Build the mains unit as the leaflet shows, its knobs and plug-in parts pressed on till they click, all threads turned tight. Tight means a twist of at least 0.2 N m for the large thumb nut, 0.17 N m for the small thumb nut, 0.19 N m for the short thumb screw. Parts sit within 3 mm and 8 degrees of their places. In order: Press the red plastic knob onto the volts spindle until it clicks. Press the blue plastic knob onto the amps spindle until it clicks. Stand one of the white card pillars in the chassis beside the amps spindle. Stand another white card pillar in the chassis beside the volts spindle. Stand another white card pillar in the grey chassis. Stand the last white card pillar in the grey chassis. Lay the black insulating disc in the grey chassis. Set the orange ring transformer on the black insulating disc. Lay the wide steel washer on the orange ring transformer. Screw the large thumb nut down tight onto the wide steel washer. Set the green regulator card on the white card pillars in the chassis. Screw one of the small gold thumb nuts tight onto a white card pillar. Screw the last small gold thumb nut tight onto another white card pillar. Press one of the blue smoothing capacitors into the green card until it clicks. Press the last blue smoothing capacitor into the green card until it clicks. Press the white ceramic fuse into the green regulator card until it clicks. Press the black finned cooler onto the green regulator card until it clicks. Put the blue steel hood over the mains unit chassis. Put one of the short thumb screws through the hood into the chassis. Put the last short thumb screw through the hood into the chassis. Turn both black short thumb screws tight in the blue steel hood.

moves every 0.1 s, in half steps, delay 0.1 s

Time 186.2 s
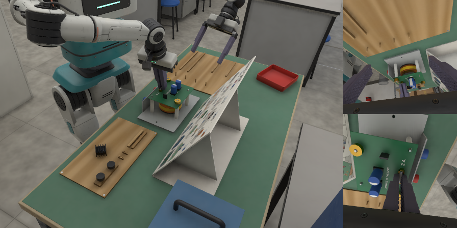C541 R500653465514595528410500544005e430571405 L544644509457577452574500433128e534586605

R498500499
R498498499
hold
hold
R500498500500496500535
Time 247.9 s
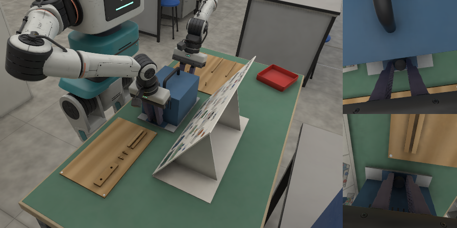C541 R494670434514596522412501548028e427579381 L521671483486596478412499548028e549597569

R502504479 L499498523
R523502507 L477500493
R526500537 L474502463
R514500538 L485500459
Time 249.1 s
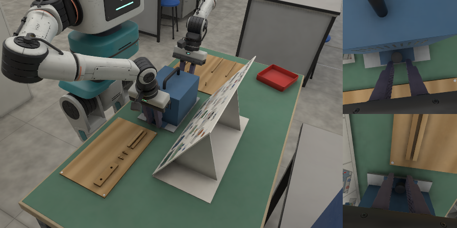C541 R494671433512597523412499548028e424580381 L521671485488597477412500547028e548597574

R498498521 L501500477
R480498492 L520500508
R470500464 L530500536
R480502464e467496495 L521498539
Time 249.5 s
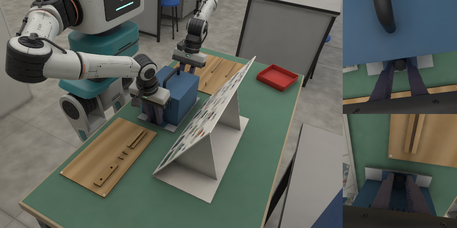C541 R493671433514596522412501548027e423580381 L522671484486596477412499548028e548597572

R502502479 L499498523
R526500506 L479502493
R526500537 L474502463
R514500540 L485500459
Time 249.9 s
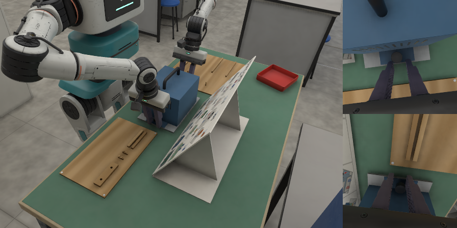C541 R495671434511597523412499547027e427580381 L520671483489597477412501547028e549597571

R500498522 L501500477
R480498492 L520500508
R471500464 L529500536
R480502464 L521498539
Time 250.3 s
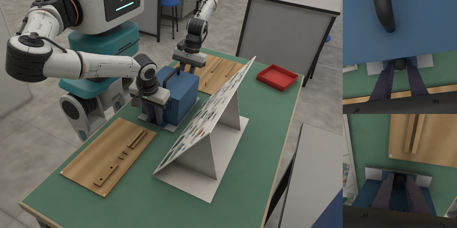C541 R494670434514596522412501548028e426580381 L521671483486597478412499548028e549598569

R502502479 L500498522
R523500507 L478500491e503494482
R527500535 L473502465
R514500530 L483500469
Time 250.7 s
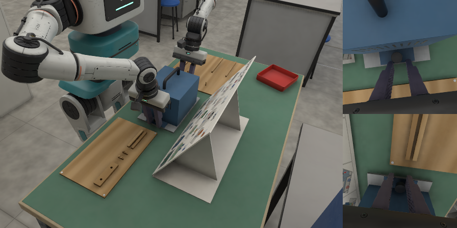C541 R494671433512597523412499547028e424580381 L521671485488597477412500547028e548597574

R500498504 L498500495
R492498492 L506500507
hold
hold
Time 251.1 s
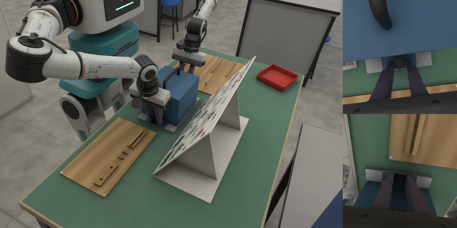C541 R494671434513597523412500548027e426580381 L520671483488597477412500547027e549597570

hold
R496500505 L505500498
R490500502 L512500498
R485500489e482492497 L517500511
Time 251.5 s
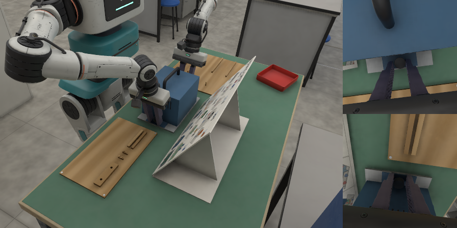C541 R494671435513597522412501548027e426580381 L521671483487597477412499547027e549597570

R480502476 L522500526
R492502477 L509500525
R514500486 L488500512
R527500513 L476500484
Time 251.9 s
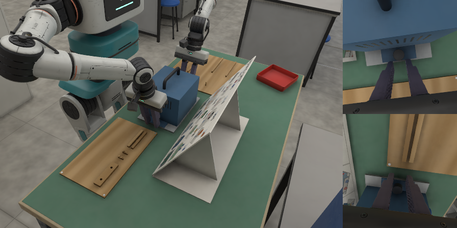C541 R493671431513597523412501548027e422579381 L522671487487596477412500547027e548597575

R524502540 L476500460
R514500540 L486500460
R495498517 L505500483
R478498486 L522498516
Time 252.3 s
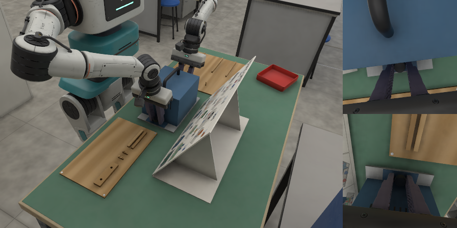C541 R495671437512597523412500548027e429579382 L520671481488597477412500547027e549598568

R472500462 L530498538
R485502463 L518500536
R508502482 L493500517
R525500513 L476500486
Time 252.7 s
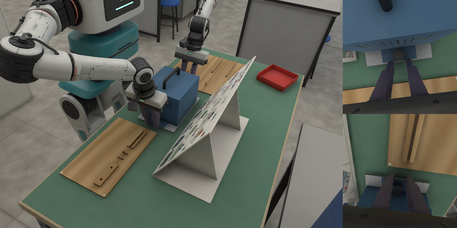C541 R493671431513596523412501548027e422580381 L523671487487596477412500547027e548597575

R524500540e548492509 L475500461
R514498540e532490507 L486500460
R495498517 L505500483
R478500486 L522500516
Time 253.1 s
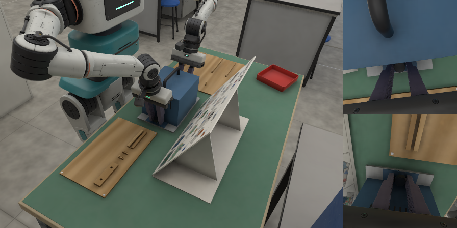C541 R496671437512597523412500548027e429579382 L520671481488597477412500547027e549598568

R472500462 L530498538
R485502463 L516498535
R508502482 L493498517
R525500513 L476502486e505498478
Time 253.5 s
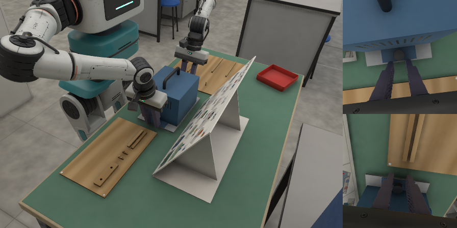C541 R493671430513596523412500548027e423580381 L522671487487596477412500547027e548597575

R525500539 L476502460
R514498540 L486500462
R495498517 L505500483
R478498486e470494494 L524500516
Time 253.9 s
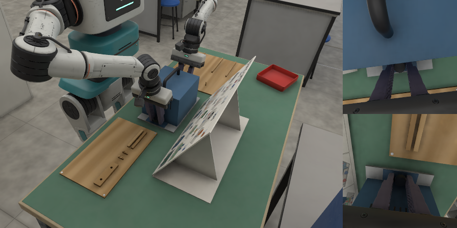C541 R495671437512597523412500548027e429580382 L520671481488597477412500547027e549597568

R472500462 L530498538
R484502465 L517498537
R508502482 L495500517
R527500513 L476502486
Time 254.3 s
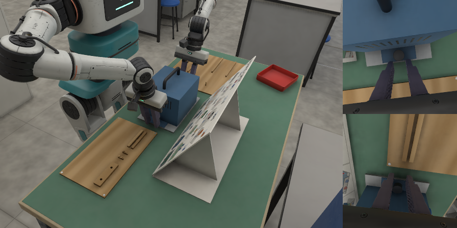C541 R493671431513596523412501548027e422579381 L522671487487596477412500547027e548597575

R525500539 L475500461
R514500540 L485498459
R495498517 L502500479
R478498486 L522500514
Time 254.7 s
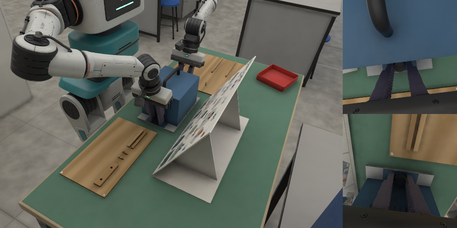C541 R495671437512597523412500548027e429579382 L520671481488597477412500547027e549598568

R472500462 L530500538
R485502463 L517500537
R508500482 L496500520
R525500513e536490506 L478500486e504496474
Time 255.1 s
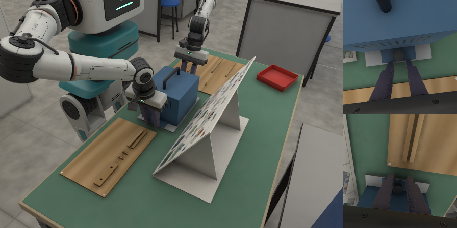C541 R493671431513596523412501548027e422580381 L522671487487596477412500547027e548597575

R525500539 L475500461
R515498543 L485500459
R498498521 L504502480
R478500486 L522500514
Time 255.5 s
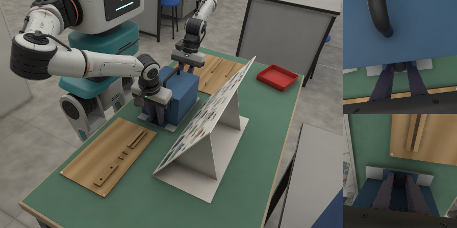C541 R495671437512597523412500548027e429579382 L520671481488597477412500547027e549597568

R473500461 L528500538
R485502463 L516500539
R510502482 L496500520
R525502513 L478500486
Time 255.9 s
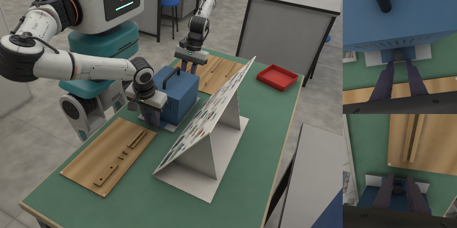C541 R493671430513597523412501548027e423579381 L522671487487596477412500547027e548597575

R525500539 L475500461
R514498545 L485500459
R499498523 L502502479
R478500486e472496495 L522500514
